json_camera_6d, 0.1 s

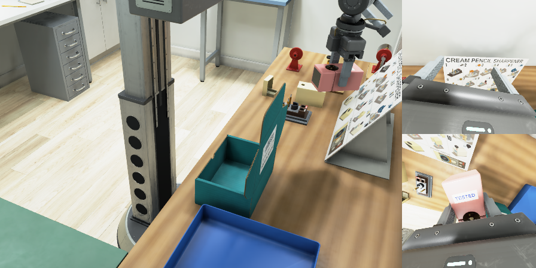R 369 -156 1023, -2 82 57, 12 57 -81, 58. L 594 -373 1230, 65 76 -8, -61 44 -66, 110. Base. Camera 752, 2 -82 -57
{"right": {"position": [0.369, -0.156, 1.023], "rotation": [0.993, -0.049, 0.109, 0.117, 0.568, -0.815], "gripper": 0.058}, "left": {"position": [0.594, -0.373, 1.230], "rotation": [0.462, -0.477, -0.748, -0.607, 0.444, -0.659], "gripper": 0.110}, "base": [0.000, 0.000, 0.000]}

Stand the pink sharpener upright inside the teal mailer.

{"right": {"position": [0.368, -0.158, 1.021], "rotation": [0.993, -0.050, 0.109, 0.117, 0.568, -0.815], "gripper": 0.048}, "left": {"position": [0.593, -0.374, 1.229], "rotation": [0.460, -0.478, -0.748, -0.608, 0.445, -0.658], "gripper": 0.110}, "base": [-0.032, 0.000, -0.002]}
